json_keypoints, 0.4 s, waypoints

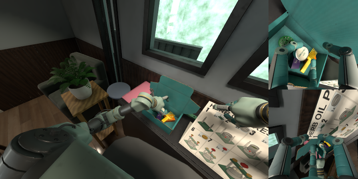R 468 -199 290, 64 9 -77, -73 40 -55, 30, tips 0 -23 147, 20 11 146, -20 11 146. L 535 35 109, 65 -40 -65, 55 -33 76, 64, tips 0 39 147, 35 -20 147, -35 -20 147. Base. Head 27 42. Camera 99 37 608, 65 34 -68, 46 -89 0
{"right": {"points": [391.7, -209.7, 382.4, 486.0, -208.6, 304.2, 449.8, -188.5, 276.6], "thumb": [0.0, -23.0, 146.6], "index": [20.0, 11.2, 146.1], "middle": [-19.9, 11.2, 146.4]}, "left": {"points": [456.3, 82.6, 186.0, 558.0, 21.1, 140.7, 511.5, 49.1, 76.4], "thumb": [0.0, 38.7, 147.2], "index": [35.4, -20.4, 146.9], "middle": [-35.3, -20.2, 146.9]}, "base": [0.0, 0.0, 0.000], "head": [0.478, 0.739]}

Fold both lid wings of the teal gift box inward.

{"right": {"points": [391.8, -209.3, 382.5, 486.2, -208.3, 304.3, 449.9, -188.3, 276.6], "thumb": [0.0, -22.6, 146.4], "index": [19.7, 11.8, 146.0], "middle": [-19.9, 11.2, 146.3]}, "left": {"points": [458.9, 110.4, 202.0, 552.0, 54.0, 144.9, 522.4, 71.9, 104.0], "thumb": [0.0, 26.0, 147.2], "index": [21.2, -12.7, 146.9], "middle": [-21.2, -12.4, 146.9]}, "base": [-0.7, -0.1, 0.000]}
